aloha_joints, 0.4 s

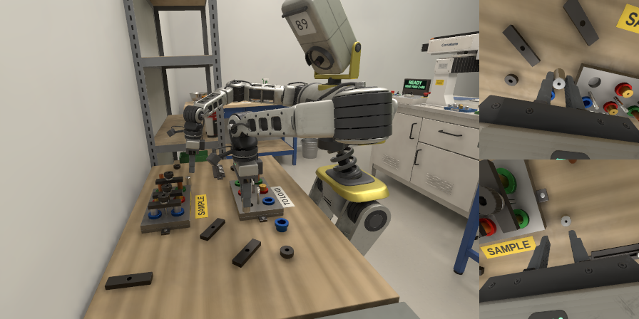R joints 98 28 -107 82 -87 73 54, 538 -135 85, 13 0 -99, -1 -100 0, 35. L joints 105 53 -109 118 94 -80 63, 388 205 103, 1 1 -100, -1 -100 -1, 21. Torso joints 424. Base. Camera 494 814 440, -14 -93 -33, -99 17 -4
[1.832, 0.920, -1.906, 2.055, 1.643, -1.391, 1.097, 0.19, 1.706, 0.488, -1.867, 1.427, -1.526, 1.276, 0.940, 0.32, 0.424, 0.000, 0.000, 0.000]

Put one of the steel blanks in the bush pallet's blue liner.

[1.827, 0.720, -1.850, 2.275, 1.648, -1.369, 1.515, 0.00, 1.624, 0.366, -1.826, 0.949, -1.517, 1.226, 0.601, 0.32, 0.424, 0.000, 0.000, 0.000]
